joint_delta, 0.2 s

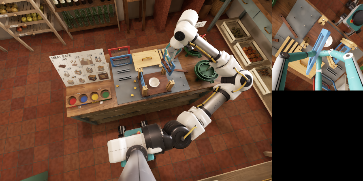R joints 113 66 -85 112 109 -107 -49, 496 -345 360, 0 4 -100, -16 99 4, 2, tips 0 -9 198, 6 4 197, -1 5 198. Torso joints 373. Base. Camera 53 -21 1072, 35 -7 -93, -21 -98 0

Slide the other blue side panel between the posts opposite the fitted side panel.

R485555493526483508550519t500519493i479487490m520482488 B500500500
